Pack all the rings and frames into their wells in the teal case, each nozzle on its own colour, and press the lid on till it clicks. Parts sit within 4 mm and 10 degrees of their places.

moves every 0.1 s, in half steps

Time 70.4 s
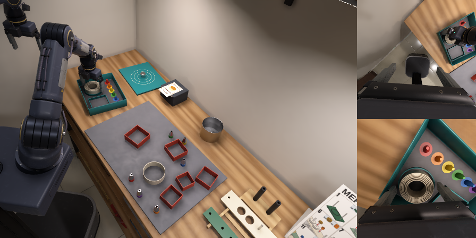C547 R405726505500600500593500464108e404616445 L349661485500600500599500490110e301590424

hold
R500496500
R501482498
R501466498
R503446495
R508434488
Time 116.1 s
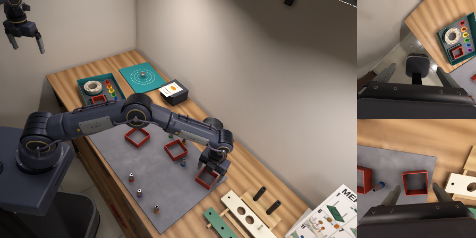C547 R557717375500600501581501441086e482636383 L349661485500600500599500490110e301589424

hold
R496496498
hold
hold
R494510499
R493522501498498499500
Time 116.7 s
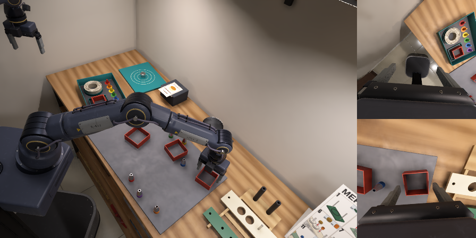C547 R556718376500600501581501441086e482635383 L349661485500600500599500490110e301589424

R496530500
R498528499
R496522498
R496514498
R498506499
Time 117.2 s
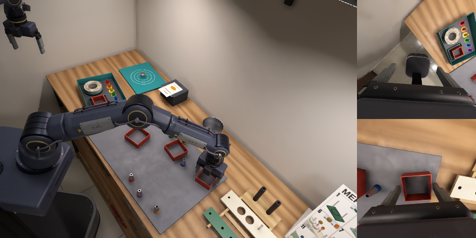C547 R556725376500600500581500442086e483638384 L349661485500600500599500490110e301589424

hold
hold
hold
R496498498500500500482
hold
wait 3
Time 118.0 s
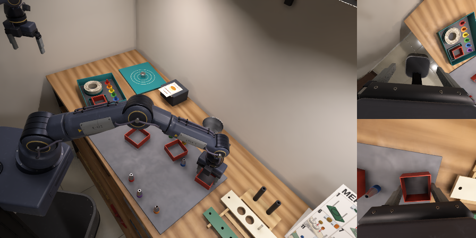C547 R556725376500600500581500442072e483638384 L349661485500600500599500490110e301589424

hold
R499488497
R499474497500500500496
R496454498
R496434498
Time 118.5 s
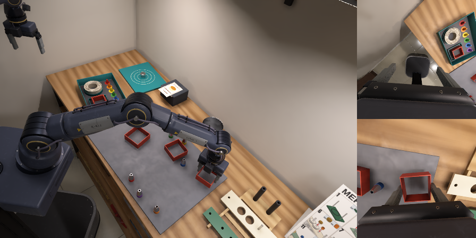C547 R556718376500600500581500442072e482636383 L349661485500600500599500490110e301589424

R489426506
R475432517500502500500e474450519
R451450534500504500500
R428464550500506500500
R413478559500508500500
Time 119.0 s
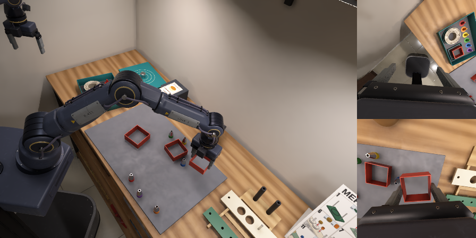C547 R545705384501600500579499439072e473620389 L349661485500600500599500490110e301590424

R410490562499508502500
R410496566501508503500
R407498567501508503500
R409496563500508500500
R409496563500508500500
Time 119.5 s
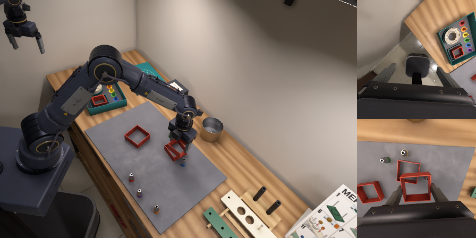C547 R521704402500600500574500433072e458603394 L349661485500600500599500490110e301590424

R408498565500510500500
R408498565500510500500
R408498565500508500500
R408498565501508503500
R408498565501508503500
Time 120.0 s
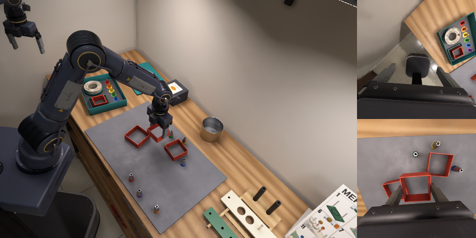C547 R498704420500600500569500427072e446594394 L349661485500600500599500490110e301590424

R409498563500508500500
R408496565500510500500
R409498563502510501500
R411498564502508501500
R409498563500508500500
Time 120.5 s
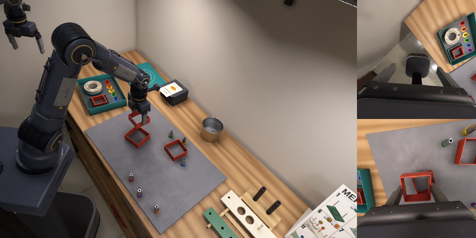C547 R475704437500600500563500422072e438591395 L349661485500600500599500490110e301590424

R409498563500508500500
R407498567500508500500
R408498565500510500500
R408498565502510501500
R406498564502508501500
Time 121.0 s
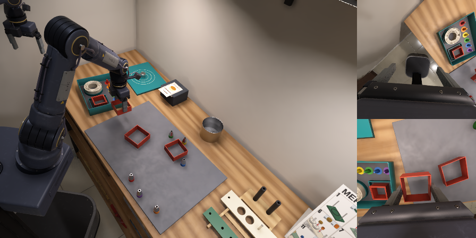C547 R451704455500600500556500417072e431590402 L349661485500600500599500490110e301590424

R409498563502508501500e461504546
R411498564499508502500
R411498564499508502500
R411504562500508500500
R416510558502508501500
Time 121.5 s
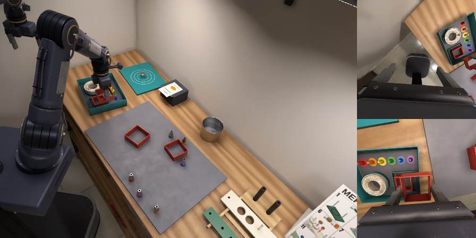C547 R428705472500600499550499413072e421592415 L349661485500600500599500490110e301589424

R432518548502506501500
R451526535
R471530520
R488524508
R496518500
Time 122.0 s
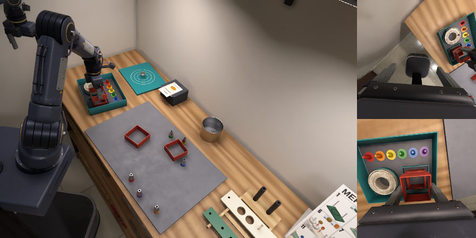C547 R419712479500600500548500412072e415597424 L349661485500600500599500490110e301589424

R499510497
R499506497
hold
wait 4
R501500498
hold
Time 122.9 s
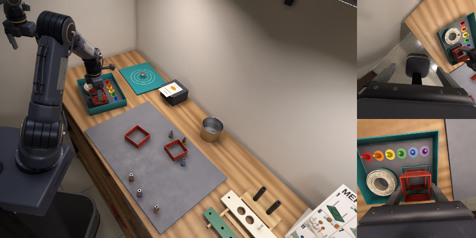C547 R419713479500600500548500412072e415597425 L349661485500600500599500490110e301589424

hold
hold
R496504500500500491500
R493510501499498482500
R491514500497498479500
R494512499497500483500
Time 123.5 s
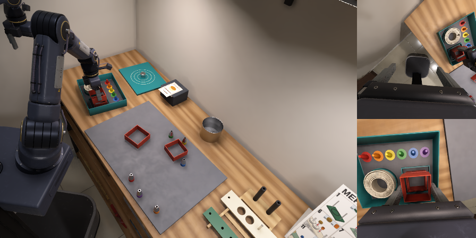C547 R418715479509600499549494413072e408598428 L349661485500600500599500490110e301589424

R498508499498500490500
R501506498
R506506496
R509506495
R507506494500500504500
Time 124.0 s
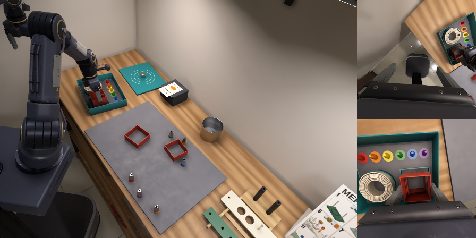C547 R419718479513599497548491413072e406600430 L349661485500600500599500490110e301589424

R503506497503500508500
R501510498505500513500
R499512497504500515500
R499514497503500512500
R498516499503500508500
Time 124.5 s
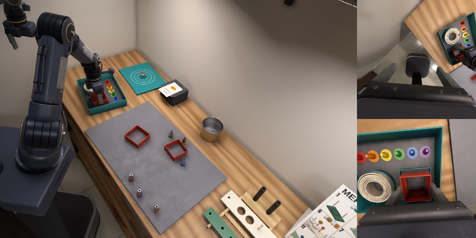C547 R419721479503600500549499413072e413601430 L349661485500600500599500490110e301589424

R498520499
R498522499
R499518497
R501512498
hold
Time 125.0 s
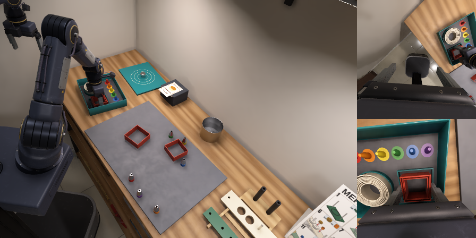C547 R419726479502600501549500413072e414603433 L349661485500600500599500490110e301589424

hold
R499500497
hold
R499500497500500500516
hold
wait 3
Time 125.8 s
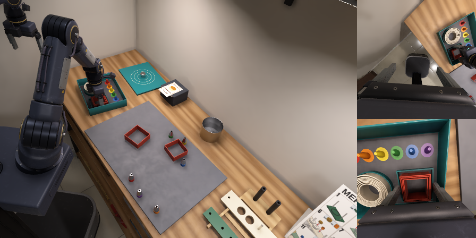C547 R419726479501600501549500413088e414604433 L349661485500600500599500490110e301589424

hold
R498496499
R498484499
R501468498
R502448496
R508434493
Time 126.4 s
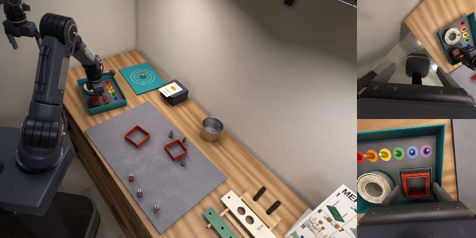C547 R420720479502600501549500413088e414600429 L349661485500600500599500490110e301589424

R526436481
R549450465
R572468450500498500500
R584482442
R588492439499498502500
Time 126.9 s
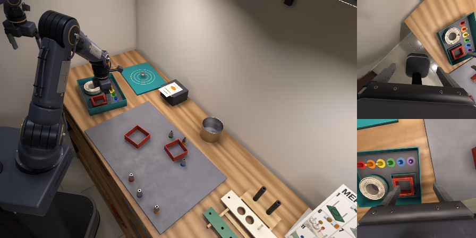C547 R433709470501600501550501413088e422593416 L349661485500600500599500490110e301589424

R591498437
R588500439498498499500
R590498438
R590498438500498500500
R591498437500498500500
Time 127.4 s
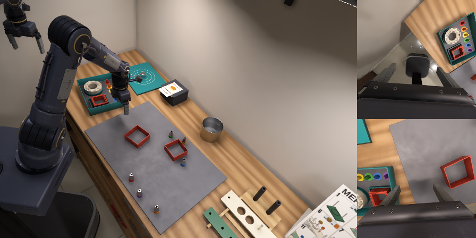C547 R457709454501600501551500414088e433592406 L349661485500600500599500490110e301589424

R588498439500496500500
R590498438
R591498437
R589498438498498499500
R589498438
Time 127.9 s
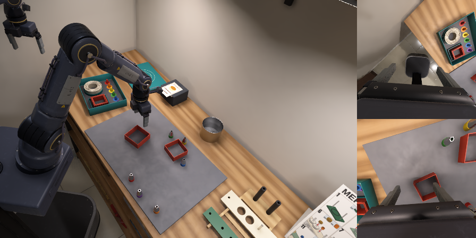C547 R481709437500600500553500415088e441593400 L349661485500600500599500490110e301590424

R588500439500498500500
R589500438500498500500
R589498438500498500500
R588498439500498500500
R588500439
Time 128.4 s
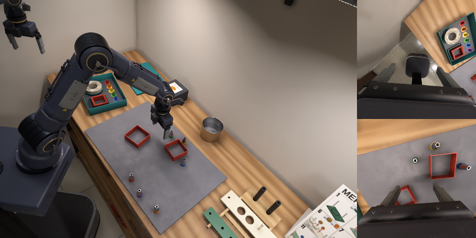C547 R504709422499600500555501416088e450599398 L349661485500600500599500490110e301590424

R582506441499498497500
R569512451
R553520463500498500500
R537524473
R521524483
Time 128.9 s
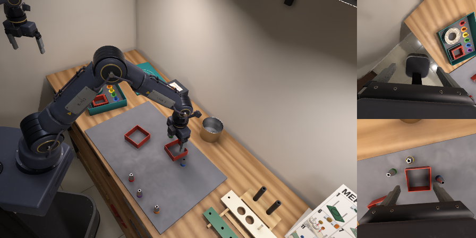C547 R522713410499600500556501417088e460607398 L349661485500600500599500490110e301590424

R508520493
R501512498
R498508499
hold
hold
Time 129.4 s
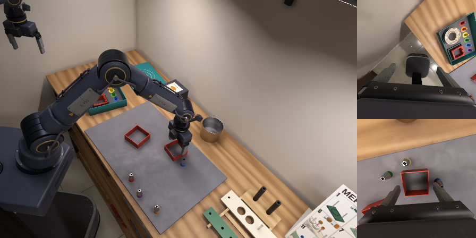C547 R523717409499600500556500417088e462610399 L349661485500600500599500490110e301590424

hold
hold
hold
R496496498
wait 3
R496498498500500500504
hold
hold
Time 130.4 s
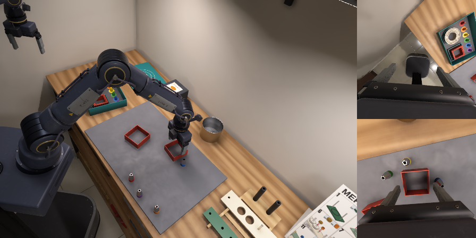C547 R522717409499600500556500417089e462609399 L349661485500600500599500490110e301590424

hold
hold
hold
R498504499
R497516501501500498500
R496526500
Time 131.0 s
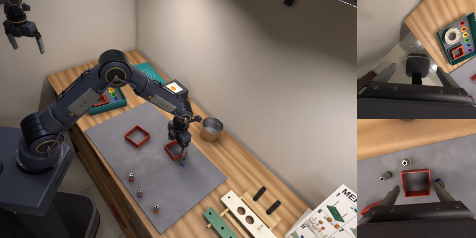C547 R522719410500600500556500417092e463610399 L349661485500600500599500490110e301590424

R496530498
R496526498
R498518499
R498508499
hold
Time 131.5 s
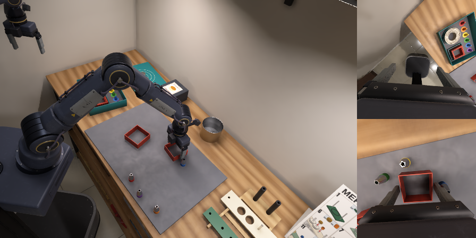C547 R522725410500600500556500417092e465613400 L349661485500600500599500490110e301590424

hold
hold
R498498499500500500483
hold
hold
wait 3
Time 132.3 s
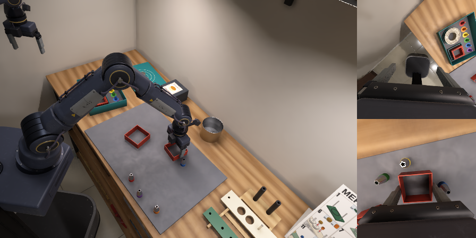C547 R522725410500600500556500417078e465613400 L349661485500600500599500490110e301590424

R497490497500500500496
R497476497
R498454499
R498432499
R489426504
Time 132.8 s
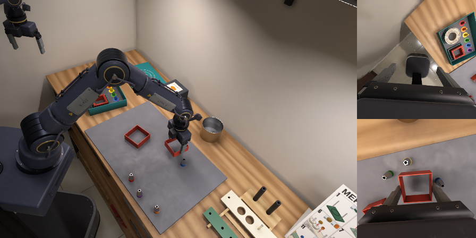C547 R522714410500600500556500417078e462609399 L349661485500600500599500490110e301590424

R474432514
R448448531
R426466545500502500500
R413480554
R409490559500502500500
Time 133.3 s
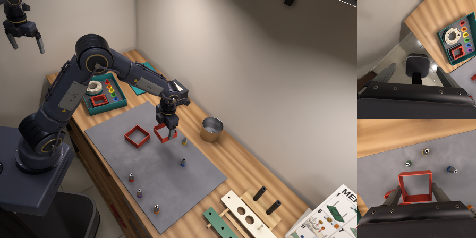C547 R506704421500600500555500417078e450598396 L349661485500600500599500490110e301590424

R406496560500504500500
R406498560
R403498561
R403498561500502500500
R406498560
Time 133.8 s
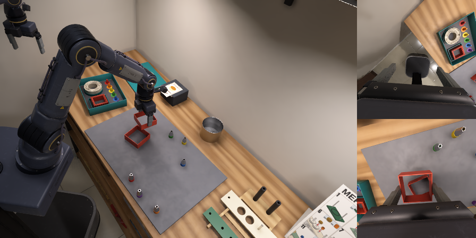C547 R482704437501600500553499415078e441592397 L349661485500600500599500490110e301590424

R406498560500502500500
R406498560501504503500
R403498561
R407498558500502500500
R404498559500502500500
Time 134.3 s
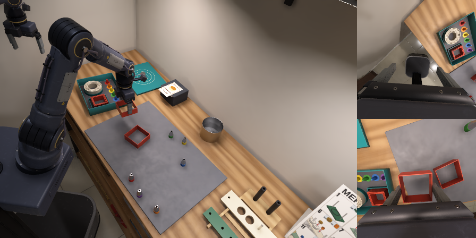C547 R458704453501600499551499414078e434591402 L349661485500600500599500490110e301590424

R406498560
R405498562502502501500
R407498558
R404500559500502500500
R407504558500502500500
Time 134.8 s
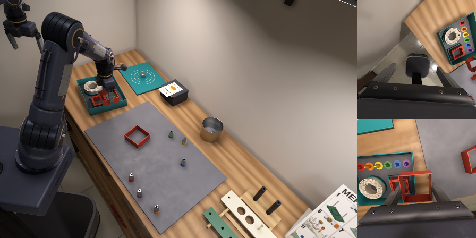C547 R433705470501600499550499413078e425592412 L349661485500600500599500490110e301589424

R416510553500502500500
R431518545502502501500
R450526532
R470528517
R486524507
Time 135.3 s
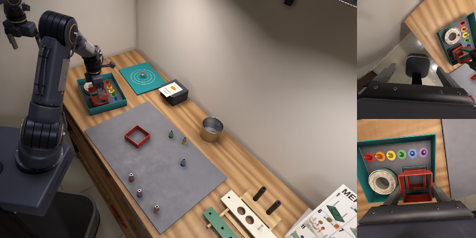C547 R419711479500600500549500413078e417596423 L349661485500600500599500490110e301589424

R495518502
R498512499
hold
R499500497
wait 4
R501500498
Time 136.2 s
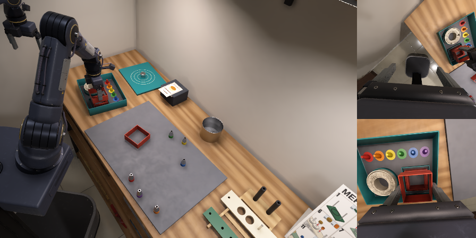C547 R419713479500600500549500413078e417598425 L349661485500600500599500490110e301589424

hold
hold
hold
R503504497502500505500
R506510496506500511500
R507514494507502514500
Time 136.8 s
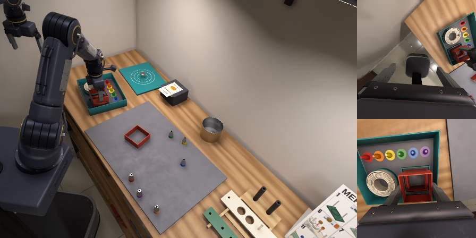C547 R420714479496600502549503413078e420598425 L349661485500600500599500490110e301589424

R504512495505502513500
R502508496503500508500
R498504499
R493504501
R488506501
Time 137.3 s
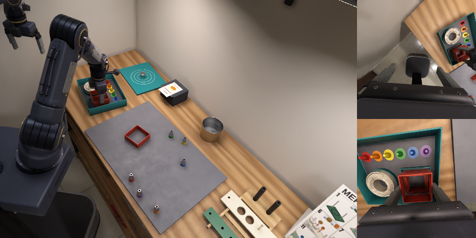C547 R420717479490599504548508412078e424599425 L349661485500600500599500490110e301589424

R491506500499500497500
R496506498497500492500
R499510497497500488500
R499512497496500485500
R499514497497500488500
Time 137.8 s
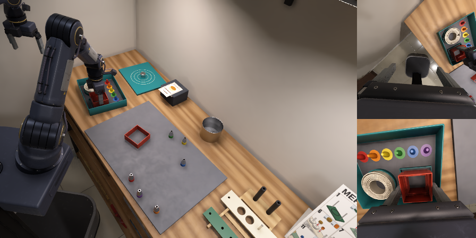C547 R419720479498600502548502412078e418600428 L349661485500600500599500490110e301589424

R498516499499500493500
R501520498
R501522498
R499518497
R498512499
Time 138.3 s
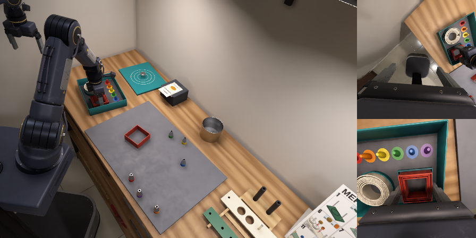C547 R419725479501600501548500412078e416603432 L349661485500600500599500490110e301589424

R499506497
hold
hold
R499500497500500500514
R499500497500500500509
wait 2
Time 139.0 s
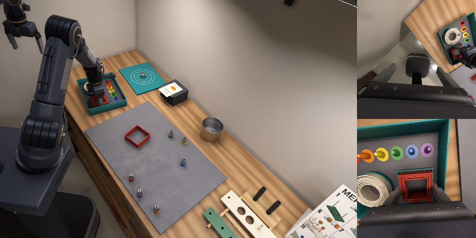C547 R419726479501600501548500412087e416604432 L349661485500600500599500490110e301589424

hold
hold
R498490499
R498476499
R501458498
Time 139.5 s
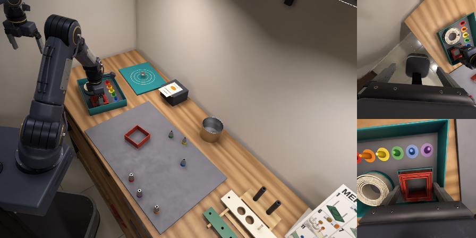C547 R419724479501600501548500412087e416603431 L349661485500600500599500490110e301589424

R503442495
R514436484500496500500
R533444467500492500500
R553458447500488500500
R568474435500486500500
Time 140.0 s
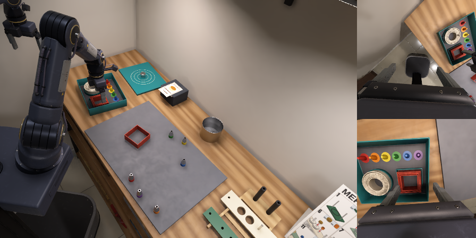C547 R426710473501600501553501415087e421594419 L349661485500600500599500490110e301589424

R576488427498484499500
R579494424498484499500
R578498422500484500500
R577500424500484500500
R577500424498484499500
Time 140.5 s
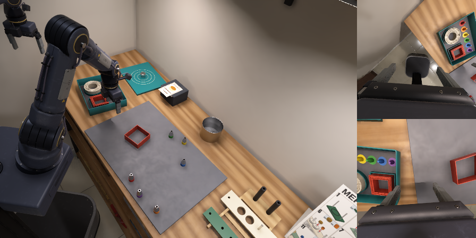C547 R446709454500600501565501424087e431590404 L349661485500600500599500490110e301590424

R577498424498482499500
R577498425498482499500
R577500424500484500500
R574504426500484500500
R566510434498486499500
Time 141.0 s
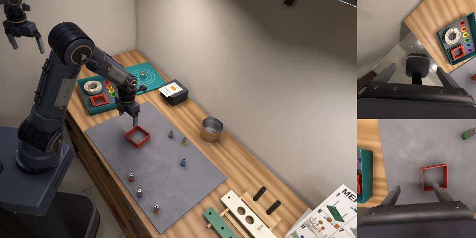C547 R466709434500600501575501434087e438590393 L349661485500600500599500490110e301590424

R553516447498488499500
R538522460
R524524476500496500500
R510522487
R503516495
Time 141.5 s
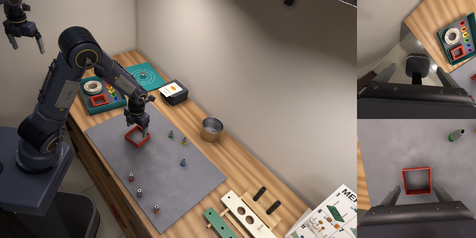C547 R476715425500600500580500439087e442592394 L349661485500600500599500490110e301590424

R499510497
R498506499
hold
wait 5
R496498498
hold
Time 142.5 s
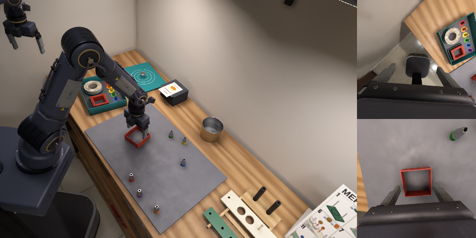C547 R475717425500600500579500439087e443593395 L349661485500600500599500490110e301590424

hold
hold
R499498497501500498512
hold
R498498499500500500500
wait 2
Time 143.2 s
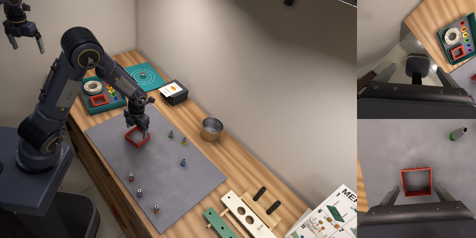C547 R476717425500600500579500439099e443593395 L349661485500600500599500490110e301590424

hold
R499504497
R501514498
R501524498
R500530500
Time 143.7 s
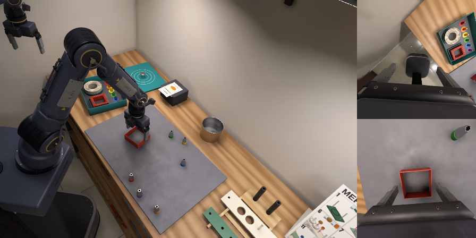C547 R476720425500600500579500439099e445595398 L349661485500600500599500490110e301590424

R498526499
R498518499
R496508498
R499502497
hold
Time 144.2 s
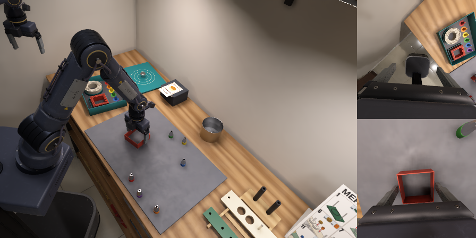C547 R476725425500600500579500439099e447597401 L349661485500600500599500490110e301590424

hold
R496498498
R496498498501500498482
hold
R498498499500500500500
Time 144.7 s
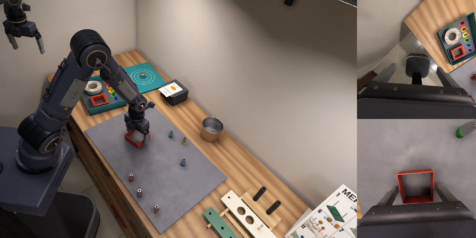C547 R476725425501600500579500439097e447597400 L349661485500600500599500490110e301590424

hold
hold
hold
R499492497
R499478497
R498456499
